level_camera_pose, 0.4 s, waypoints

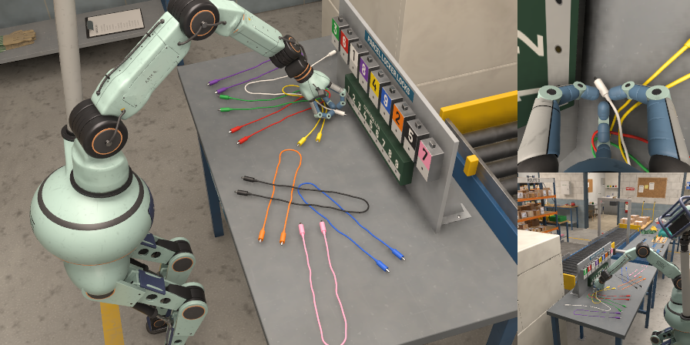R 165 1223 1515, 60 79 -11, -78 61 15, 16, tips 0 -16 133, 14 8 133, -14 8 132. Base. Camera 2088, -4 70 72, 100 6 0
R541806629560579489422561515016t500500500i500500500m500500500 B500500500

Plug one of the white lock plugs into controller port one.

R542808628560579493421561510017
